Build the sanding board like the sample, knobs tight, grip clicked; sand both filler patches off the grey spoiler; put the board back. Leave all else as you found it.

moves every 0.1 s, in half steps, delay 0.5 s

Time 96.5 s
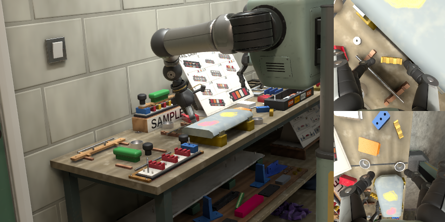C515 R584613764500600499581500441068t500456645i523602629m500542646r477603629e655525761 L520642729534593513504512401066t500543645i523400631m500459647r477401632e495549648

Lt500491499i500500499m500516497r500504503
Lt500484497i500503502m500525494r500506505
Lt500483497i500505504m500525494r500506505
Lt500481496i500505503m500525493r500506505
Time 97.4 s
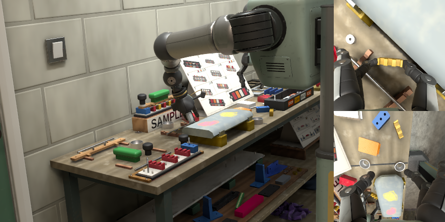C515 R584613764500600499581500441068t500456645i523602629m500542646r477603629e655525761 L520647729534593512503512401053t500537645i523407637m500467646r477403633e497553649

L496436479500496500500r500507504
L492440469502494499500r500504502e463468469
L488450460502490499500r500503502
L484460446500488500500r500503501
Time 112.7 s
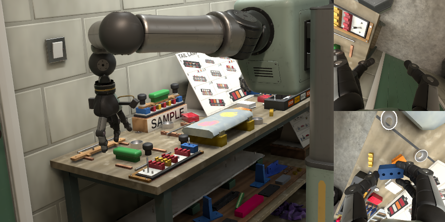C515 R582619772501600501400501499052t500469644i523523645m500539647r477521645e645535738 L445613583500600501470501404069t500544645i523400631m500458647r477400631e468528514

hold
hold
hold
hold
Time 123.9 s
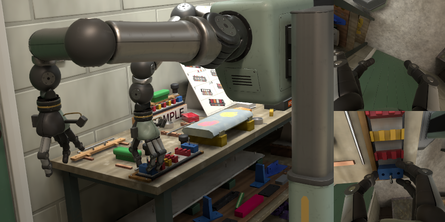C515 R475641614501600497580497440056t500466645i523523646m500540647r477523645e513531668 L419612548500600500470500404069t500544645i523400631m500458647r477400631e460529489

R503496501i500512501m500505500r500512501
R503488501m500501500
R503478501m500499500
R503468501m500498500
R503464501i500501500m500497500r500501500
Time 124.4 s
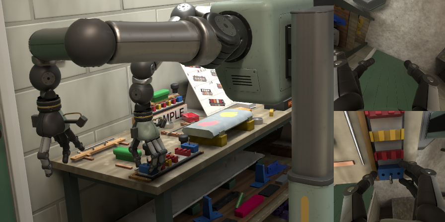C515 R475641614502600497580497440067t500461645i523532646m500545647r477532646e513531668 L419612548500600500470500404069t500544645i523400631m500458647r477400631e460529489

R503476501m500497500
Rm500497500
Rm500497500
Rm500497500
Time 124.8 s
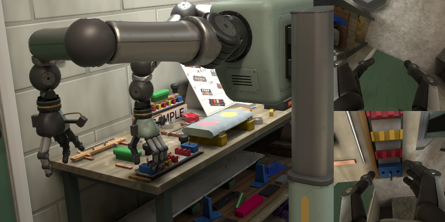C515 R475638614502600497580497440073t500457645i523541647m500548647r477541646e513530668 L419612548500600500470500404069t500544645i523400631m500458647r477400631e460529489

Ri500501500r500501500
R503498501t500495501i500509501m500503501r500508501
Rt500485503i500526500m500514502r500526500
Rt500476502i500543493m500525501r500548490
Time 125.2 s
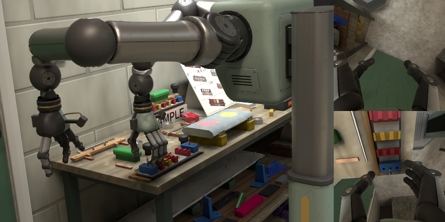C515 R475634614501600497580497440070t500457645i523542647m500545647r477541646e514527669 L419612548500600500470500404069t500544645i523400631m500458647r477400631e460529489

Rt500473499i500545486m500526499r500543488
Rt500481498i500532486m500518498r500533486
Rt500488497i500517490m500509498r500519488
Ri500509494r500511492
Ri500507494
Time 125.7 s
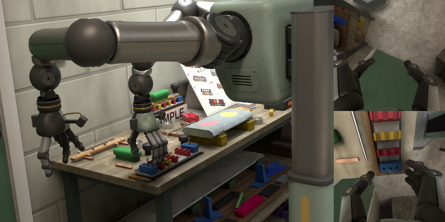C515 R475634614502600497580497440077t500452646i523551648m500547648r477550648e514527669 L419612548500600500470500404069t500544645i523400631m500458647r477400631e460529489

R503494501t500500499m500499499
R505478504t500504500m500495500
R510458508500502500500t500508500m500492500
R521448522500504500500t500510500m500490500
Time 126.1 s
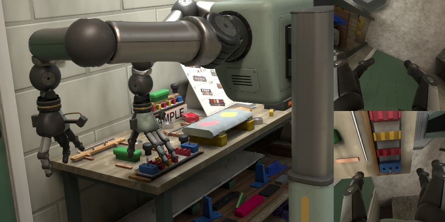C515 R475634614502600497580497440126t500427646i523596635m500573647r477598633e514527669 L419612548500600500470500404069t500544645i523400631m500458647r477400631e460529489

R534450537502508499500t500510500m500490500
R547460553502510499500t500509500i500504496m500490500
R557474565502512499500t500507500m500489500
R565486577502516499500t500506500m500489500e548482574
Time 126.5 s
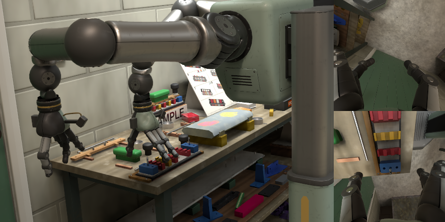C515 R475633614502600497580497440126t500427645i523599632m500571647r477602629e514526670 L419612548500600500470500404069t500544645i523400631m500458647r477400631e460529489

R571494583501518497500t500506499m500489500e554488575
R572500584501518497500t500507499m500490500e559498576
R573504586503518498500t500507499m500496500e562498569
R574506583503516498500t500508500m500496500e567498566
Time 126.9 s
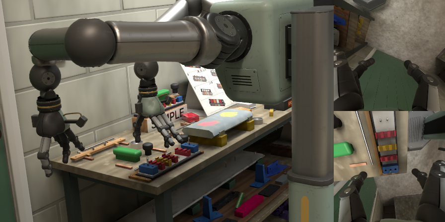C515 R481623622502600498576497436103t500438646i523598633m500559647r477603629e520519679 L419612548500600500470500404069t500544645i523400631m500458647r477400631e460529489

R574506583502516499500t500509500e574504566
R573506586501518497500t500499500i500504496m500495499e582502563
R572506584501518497500t500504500i500502498m500487499r500498502
R573506586503518498500t500499500i500505496m500499500r500500499
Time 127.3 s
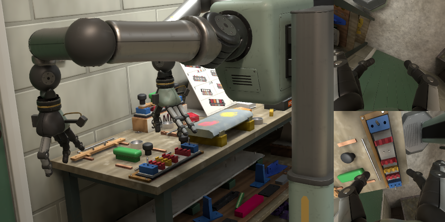C515 R495621639502600498568497426083t500445645i523598633m500546647r477603629e532517696 L419612548500600500470500404069t500544645i523400631m500458647r477400631e460529489

R573506586503516498500t500504500
R573506586502516496500t500500499r500501499e598506541
R573506586502518496500t500504500m500503500r500504496e600506532
R573504586503518498500m500502500r500504496e610508529
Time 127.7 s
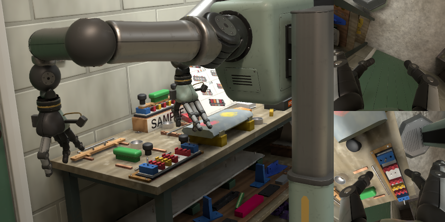C515 R510622658503600499558497418072t500452645i523598633m500542647r477603629e548517711 L419612548500600500470500404069t500544645i523400631m500458647r477400631e461529489

R573506586502518499500e614514521
R573506586502518499500r500502498e610518511
R574506588502518496500e603520504
R573506586502516496500e599522497
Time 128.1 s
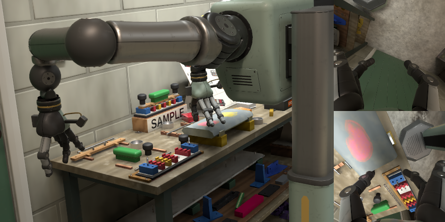C515 R525624677505600500547498412069t500453645i523601631m500540647r477599632e570518722 L419612548500600500470500404069t500544645i523400631m500458647r477400631e461529489

R570506585502516496500e594524494
R570506585503518498500e585526487
R573506586503518498500e582526482
R573506586503518498500
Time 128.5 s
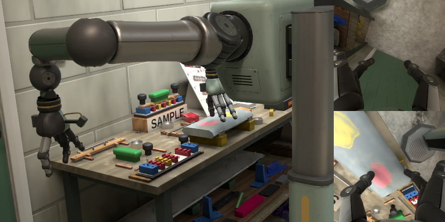C515 R540625695506600500534498406068t500456645i523602630m500542647r477600632e595521726 L419612548500600500470500404069t500544645i523400631m500458647r477400631e461529489

R573506586502518496500
R573506586502518496500
R570504585501516497500
R573504586501518497500
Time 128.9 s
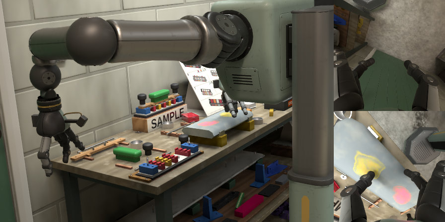C515 R555627714508600500522498402068t500456645i523602630m500542647r477599632e616526725 L419612548500600500470500404069t500544645i523400631m500458647r477400631e460528489

R573506586502518496500
R571506583502518496500
R572504584502518496500
R572504584502516496500
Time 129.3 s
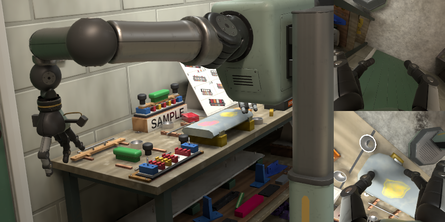C515 R571628733510600500509499400068t500456645i523602630m500542647r477599632e631533720 L419612548500600500470500404069t500544645i523400631m500458647r477400631e460529489

R569506584502516496500
R566504579502516496500
R559504571503514498500
R545502554502512499500
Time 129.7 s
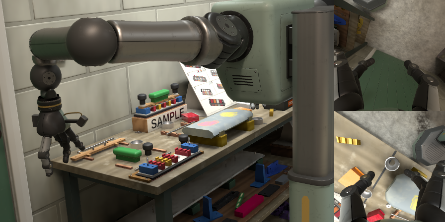C515 R586630752511599498495498400068t500456645i523602630m500542647r477599632e637537718 L419612548500600500470500404069t500544645i523400631m500458647r477400631e460529489

R533500536502508499500
R515498516
hold
R501498497502500499500
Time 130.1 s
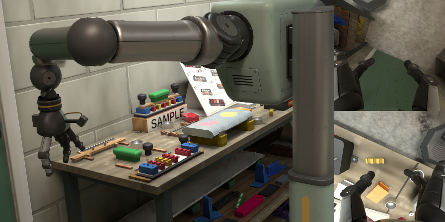C515 R601631770513599496483499402068t500456645i523602630m500542647r477599632e635537719 L419612548500600500470500404069t500544645i523400631m500458647r477400631e460529489

hold
hold
hold
hold
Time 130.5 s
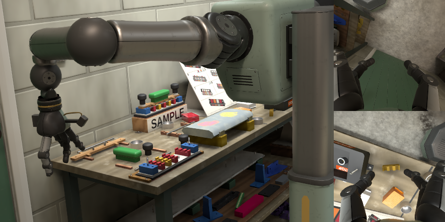C515 R608632779513599496477499403068t500456645i523602630m500542647r477599632e631536721 L419612548500600500470500404069t500544645i523400631m500458647r477400631e460529489

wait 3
R499498498
hold
R501498497
hold
R501498497
R501502497
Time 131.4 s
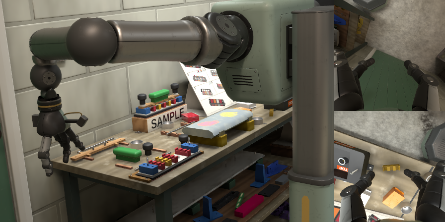C515 R608632779514599497477500403068t500456645i523602630m500542647r477599632e631536721 L419612548500600500470500404069t500544645i523400631m500458647r477400631e460529489

R496520493
R492538491
R493546493
R497546495t500501500m500498500
R501538497t500505500m500495500
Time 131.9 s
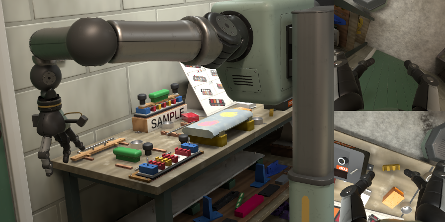C515 R608632779514599497477500403068t500456645i523602630m500542647r477599632e631536721 L419612548500600500470500404069t500544645i523400631m500458647r477400631e460529489

R502528499t500508500m500491500
Rt500511500m500494500e494512502
R501502497501502502500t500505500m500495500
Rt500500499m500499500
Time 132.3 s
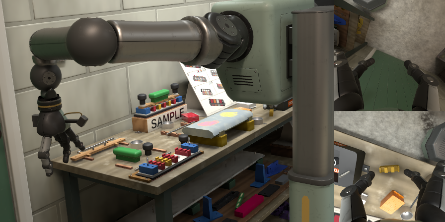C515 R606639778514599497477500403068t500456645i523602630m500542647r477599632e629537722 L419612548500600500470500404069t500544645i523400631m500458647r477400631e460529489

R499498498500500500500t500505499i500499500m500488498r500502498
R500498500t500512497i500497503m500479495r500499501
Rt500517497i500494505m500474493r500496503
Ri500493505r500494505
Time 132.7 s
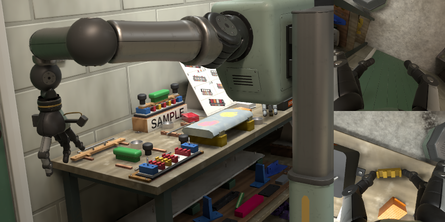C515 R606645778514599497477500403056t500462645i523602630m500536647r477599632e627539722 L419612548500600500470500404069t500544645i523400631m500458647r477400631e460529489

Rt500518496i500493505m500475493r500494505
R501494497i500493505r500493505
R501476497i500493504r500496503
R498458494500498500500i500493504r500498501
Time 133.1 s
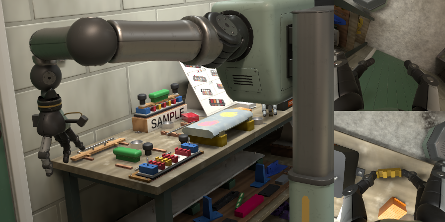C515 R606645778514599496476500403053t500463645i523599632m500533646r477598633e627540722 L419612548500600500470500404069t500544645i523400631m500458647r477400631e460529489

R491446487500496500500
R485442477500496500500i500494503
R474448464500492500500r500497502
R465458454500490500500i500495502r500495503
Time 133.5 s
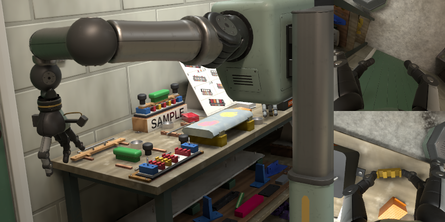C515 R606645778514599496476500403052t500463645i523591638m500533646r477591638e627540722 L419612548500600500470500404069t500544645i523400631m500458647r477400631e460529489

R456472447500488500500i500496502e511486495 Le499498506
R452480441498486501500r500498501e503478498 Le498498504
R447484434498484501500i500498501r500499501
R442490426498482501500e496484501 Le499498503
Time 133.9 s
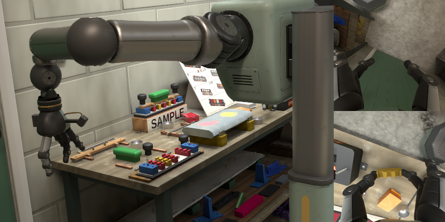C515 R604635775514599497478500402052t500464645i523584642m500533646r477589640e632538720 L419612548500600500470500404069t500544645i523400631m500458647r477400631e460529489

R436494417500480500500
R432492415500478500500r500503498
R432496411497478499500
R431496413498480501500
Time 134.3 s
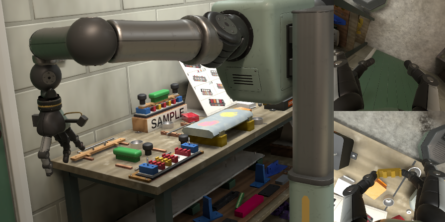C515 R595628765514599499487500401052t500464645i523579645m500533646r477584643e636536718 L419612548500600500470500404069t500544645i523400631m500458647r477400631e460529489

R430496415498480501500
R431494413498478501500
R431496413498478501500
R432496415498480501500
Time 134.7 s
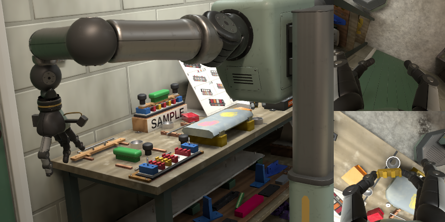C515 R582627748515599501502501400052t500464645i523578645m500533646r477585643e634533719 L419612548500600500470500404069t500544645i523400631m500458647r477400631e460529489

R432496415498480501500e412470515
R431496413498478501500e401466510
R432496415498478501500
R432494415498478501500
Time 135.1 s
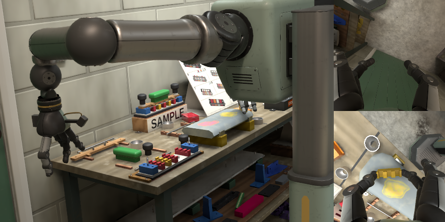C515 R567626729515599503518500402052t500464645i523578645m500533646r477585642e624528723 L419612548500600500470500404069t500544645i523400631m500458647r477400631e460529489

R434496414498480501500
R432496415498480501500e383478481
R432498415498478501500e379474469
R432496415499478503500e383480460
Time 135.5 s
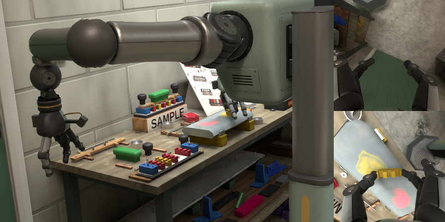C515 R552626711514599505534500406052t500464645i523578645m500533646r477585642e604521726 L419612548500600500470500404069t500544645i523400631m500458647r477400631e460530489

R434496414500478500500
R432496415500478500500
R434498417498480501500
R434498417498480501500
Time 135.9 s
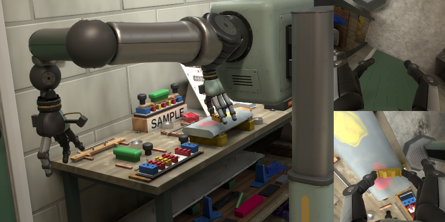C515 R537625692513599507548500412052t500464645i523578645m500533646r477585642e580517724 L419612548500600500470500404069t500544645i523400631m500458647r477400631e460529489

R436500417498480501500e414502434
R437506419499478503500e420504428
R442512426501480502500e428510430
R452522438500484500500
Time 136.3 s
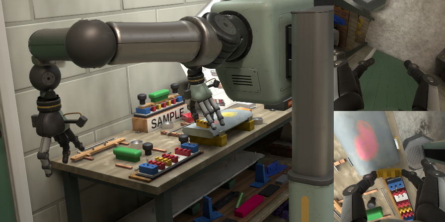C515 R522625673512599509562500421052t500464645i523578645m500533646r477585642e555514714 L419612548500600500470500404069t500544645i523400631m500458647r477400631e460529489

R462530453498488501500
R479534471498492501500
R490530485
R498526494
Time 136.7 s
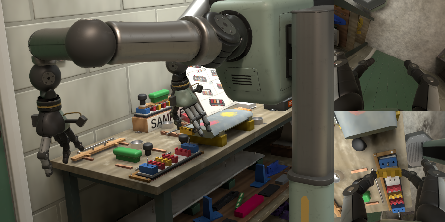C515 R507625655510599510573500432052t500464645i523578645m500533646r477585642e536515700 L419612548500600500470500404069t500544645i523400631m500458647r477400631e460529489

R502520499
R503512501
hold
hold
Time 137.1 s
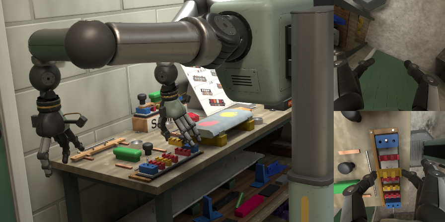C515 R498632644509599511580499440052t500464645i523578645m500533646r477586642e525521688 L419612548500600500470500404069t500544645i523400631m500458647r477400631e460529489

hold
hold
hold
R504498502
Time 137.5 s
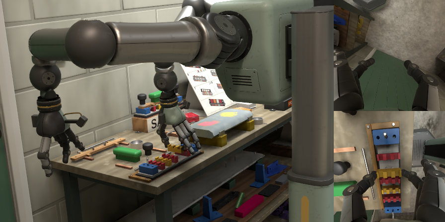C515 R498636643509599511580499440052t500464645i523578645m500533646r477586642e524524688 L419612548500600500470500404069t500544645i523400631m500458647r477400631e460529489

R505498504
hold
R503498501
hold
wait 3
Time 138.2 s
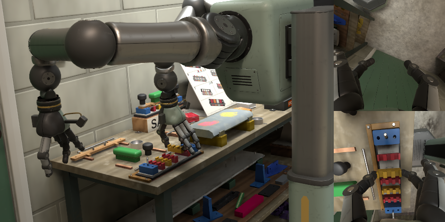C515 R498636644509599511580499439052t500464645i523578645m500533646r477586642e524524688 L419612548500600500470500404069t500544645i523400631m500458647r477400631e460529489

hold
R503500501
R503504501500498500500
R504506499
R504508499
R506508501
R504508502499498503500t500516497m500476494r500503498
R503508501
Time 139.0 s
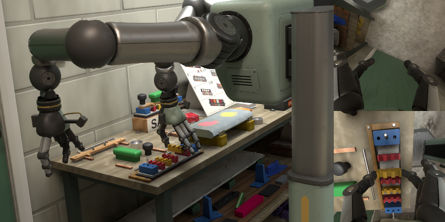C515 R498636644509599511580499440052t500464645i523578645m500533646r477586642e524524688 L419612548500600500470500404069t500544645i523400631m500458647r477400631e460529489

R504508499
R504508499
R503510501
R503510501
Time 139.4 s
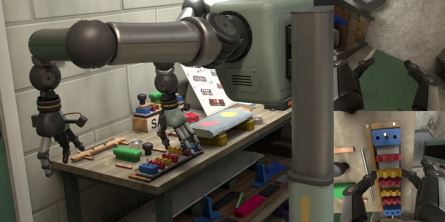C515 R498638644509599511580499440052t500464645i523578645m500533646r477586642e524525688 L419612548500600500470500404069t500544645i523400631m500458647r477400631e460529489

R503508501
R503506501
hold
R503498501
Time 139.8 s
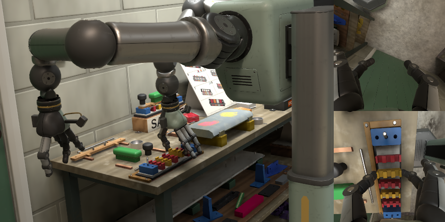C515 R498640644508599511581500441052t500464645i523578645m500533646r477586642e523527688 L419612548500600500470500404069t500544645i523400631m500458647r477400631e460529489

hold
hold
hold
hold
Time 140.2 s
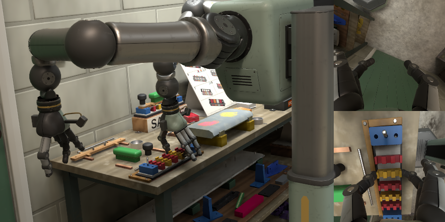C515 R498642644508599511581500441052t500464645i523578645m500533646r477586642e523528688 L419612548500600500470500404069t500544645i523400631m500458647r477400631e460529489

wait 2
Lt500504501i500501500m500495501r500501500
Lt500515503i500508506m500486502r500508506
Lt500525502i500518512m500475501r500518512
Lt500527499i500516510m500474499r500517510
Li500515507r500515507
Li500507502m500491498r500507502
Lt500505498i500502499r500502499
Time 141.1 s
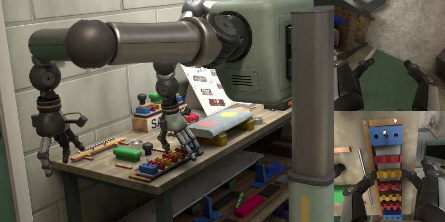C515 R498642644508599511581500441052t500464645i523578645m500533646r477587642e523528688 L419612548500600500470500404070t500545645i523401632m500457647r477400632e460529489

Lt500503499
Rt500512498m500482496r500502499 Lt500500499i500499497m500502500r500499497
Rt500504499m500494499r500501500 L504498502500508500500t500495500i500503498m500505500r500503498
R503500501500502500500t500499500m500501500 L504500507500516500500t500491500i500507499m500508500r500507499
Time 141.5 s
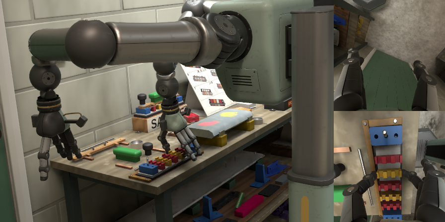C515 R498642644508599511581500441052t500464645i523578645m500533646r477587642e523528688 L419612548500600500470500404124t500571646i523424647m500430647r477424647e460529489

L507500510500524500500t500490500i500509500m500510500r500509500
R503500501500500500500t500499500 L508502512501532502500t500490500i500510500m500511500r500510500
Rt500499500m500501500 L507502514499536503500t500492500i500511500m500511500r500510500
Rt500497500i500502499m500503500 L507502514498538501500t500493500i500511500m500511500r500511500
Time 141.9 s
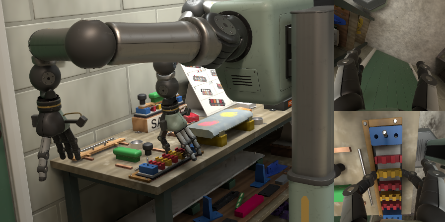C515 R498642644508599511581500441052t500463645i523578645m500533646r477587641e523528688 L419612548500600500470500405126t500574645i523428647m500428647r477428647e460529489

Rt500493500i500509495m500507500r500507496 L507502514500538500500t500494500i500511500m500511500r500511500
R503496501t500494500i500514492r500506496 L509504513501538502500t500494500i500511500m500511500r500511500
R504484499t500497500i500514492m500504500r500510492 L508502512501536502500t500493500i500511500m500511500r500511500
R504470499i500513492r500508494 L508502512500536500500t500492500i500511500m500511500r500511500
